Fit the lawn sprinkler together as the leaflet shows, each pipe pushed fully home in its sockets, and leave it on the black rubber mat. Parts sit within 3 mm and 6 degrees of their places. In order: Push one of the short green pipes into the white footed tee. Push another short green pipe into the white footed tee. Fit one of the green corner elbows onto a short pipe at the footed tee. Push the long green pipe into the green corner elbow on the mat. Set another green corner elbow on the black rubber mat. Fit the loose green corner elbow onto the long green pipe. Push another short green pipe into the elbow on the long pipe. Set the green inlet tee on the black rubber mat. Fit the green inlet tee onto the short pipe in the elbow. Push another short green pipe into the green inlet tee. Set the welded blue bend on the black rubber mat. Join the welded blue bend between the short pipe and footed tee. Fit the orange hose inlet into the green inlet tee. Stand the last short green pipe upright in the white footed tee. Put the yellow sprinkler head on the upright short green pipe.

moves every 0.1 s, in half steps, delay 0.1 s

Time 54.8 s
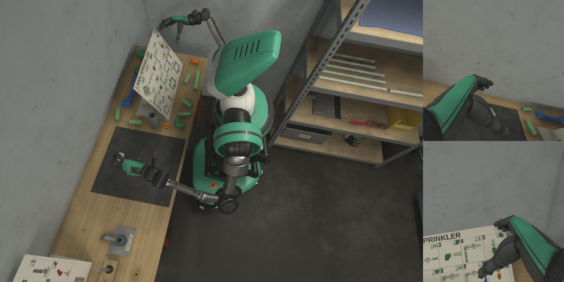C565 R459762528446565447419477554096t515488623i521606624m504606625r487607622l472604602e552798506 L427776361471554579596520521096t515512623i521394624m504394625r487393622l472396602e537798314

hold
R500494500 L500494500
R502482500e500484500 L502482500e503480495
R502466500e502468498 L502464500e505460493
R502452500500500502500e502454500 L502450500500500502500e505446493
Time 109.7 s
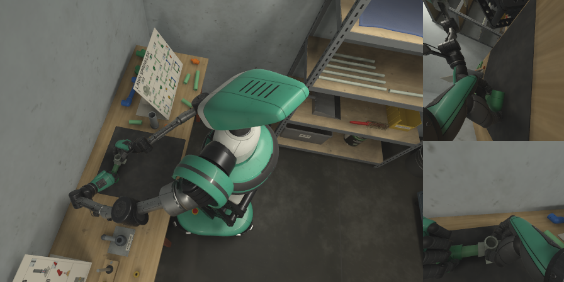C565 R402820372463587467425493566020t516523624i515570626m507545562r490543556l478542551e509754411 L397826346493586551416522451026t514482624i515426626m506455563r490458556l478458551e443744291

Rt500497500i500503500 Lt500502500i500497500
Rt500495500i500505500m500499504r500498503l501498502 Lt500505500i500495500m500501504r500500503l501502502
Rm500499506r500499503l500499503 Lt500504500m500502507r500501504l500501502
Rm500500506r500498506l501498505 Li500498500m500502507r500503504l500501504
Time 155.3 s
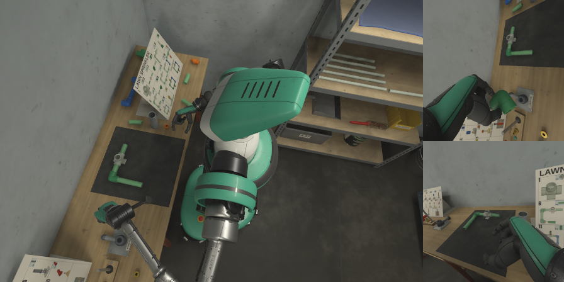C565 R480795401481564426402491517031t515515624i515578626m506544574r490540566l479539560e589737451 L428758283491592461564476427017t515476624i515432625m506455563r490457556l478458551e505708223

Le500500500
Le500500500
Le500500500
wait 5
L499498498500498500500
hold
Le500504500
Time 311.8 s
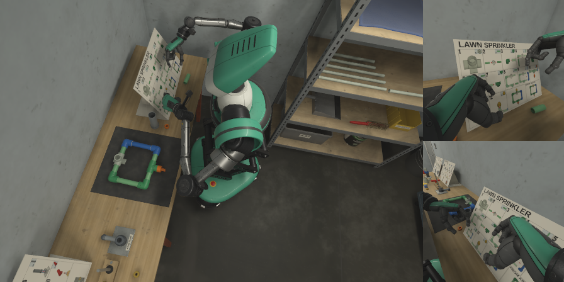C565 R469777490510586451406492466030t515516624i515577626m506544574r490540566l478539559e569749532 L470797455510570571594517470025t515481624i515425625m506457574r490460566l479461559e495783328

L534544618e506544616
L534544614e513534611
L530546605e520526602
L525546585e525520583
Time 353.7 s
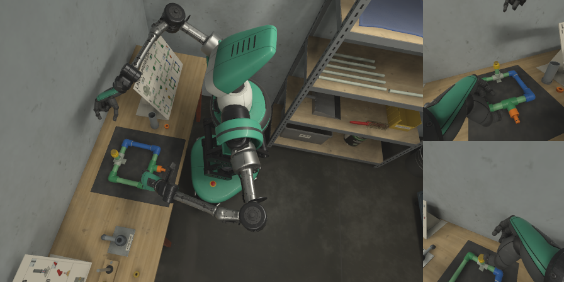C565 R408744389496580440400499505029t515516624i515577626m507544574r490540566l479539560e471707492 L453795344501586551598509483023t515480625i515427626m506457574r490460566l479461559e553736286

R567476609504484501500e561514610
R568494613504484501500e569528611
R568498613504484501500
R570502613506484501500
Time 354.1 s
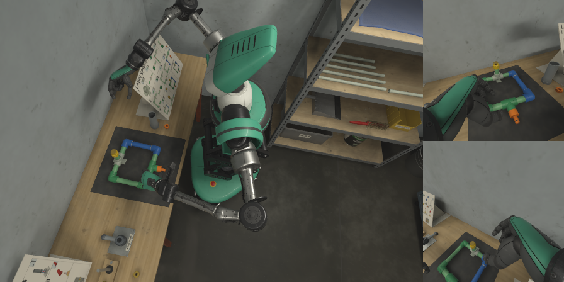C565 R421739412500582442400496495030t515516624i515577626m507544574r490540566l479539560e483709514 L453795344501586551598509483023t515480625i515427626m506457574r490460566l479461559e553736286

R572504614506484501500
R572502614504484501500
R570502613504484501500
R570502613504484501500
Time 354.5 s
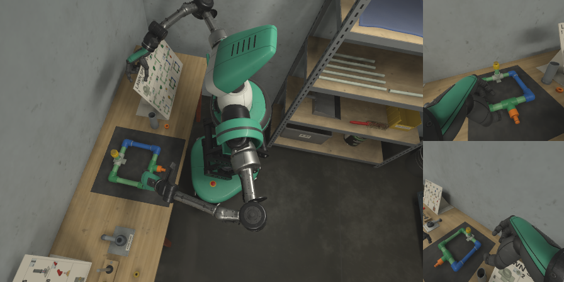C565 R436739436504583445401494484030t515516624i515577626m507544574r490540566l479539560e502721534 L453795344501586551598509483023t515480625i515427626m506457574r490460566l479461559e553736286

R570510613504486501500
R569522611504486501500
R562548600504488501500e608584508
R549582582504488501500e598584495
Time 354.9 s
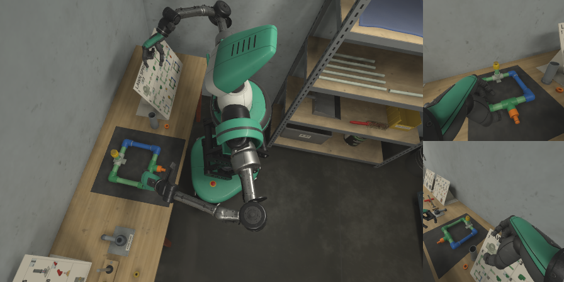C565 R451742459507585447404492474030t515516624i515577626m507544574r490540566l479539560e526737542 L453795344501586551598509483023t515480625i515427626m506457574r490460566l479461559e553736286

R532606554504488501500e583568487
R516614528504490499500e561540487
R505602509502494500500e543520489
R500586502e529510494
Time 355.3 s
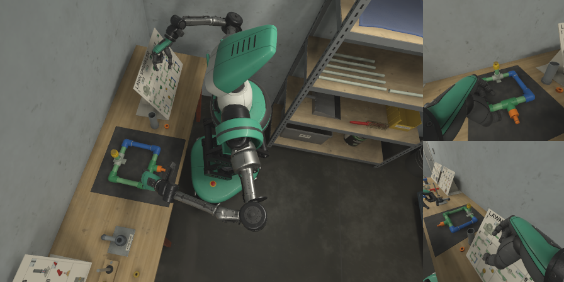C565 R457763469510586450406491467030t515516624i515577626m507544574r490540566l479539560e544751540 L453795344501586551598509483023t515480625i515427626m506457574r490460566l479461559e553736286

R500564500502498502500e517506495
R502546500
R502526500
hold
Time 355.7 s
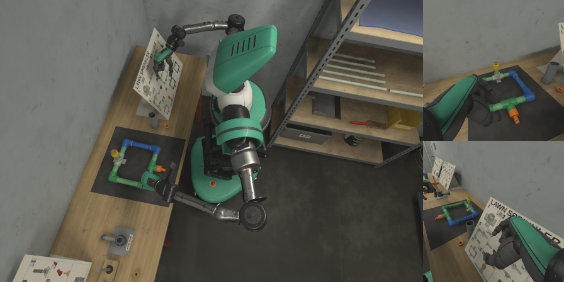C565 R457776469510586451406491466030t515516624i515577626m507544574r490540566l479539560e548753539 L453795344501586551598509483023t515480625i515427626m506457574r490460566l479461559e553736286

hold
hold
hold
hold
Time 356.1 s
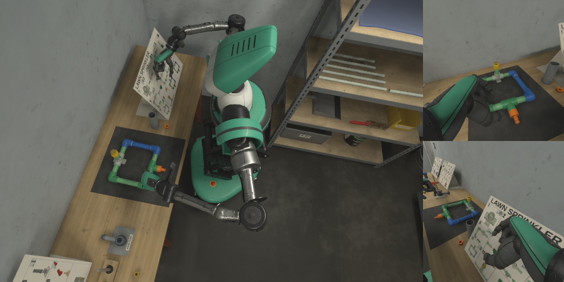C565 R457776469510586451406491466030t515516624i515577626m507544574r490540566l479539560e549753539 L453795344501586551598509483023t515480625i515427626m506457574r490460566l479461559e553736286

hold
hold
hold
hold
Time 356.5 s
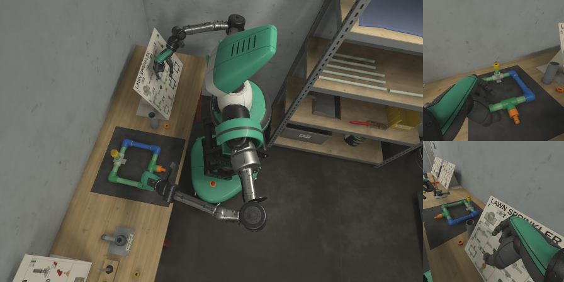C565 R457776469510587451406491466030t515516624i515577626m507544574r490540566l479539560e549753539 L453795344501586551598509483023t515480625i515427626m506457574r490460566l479461559e553736286

done
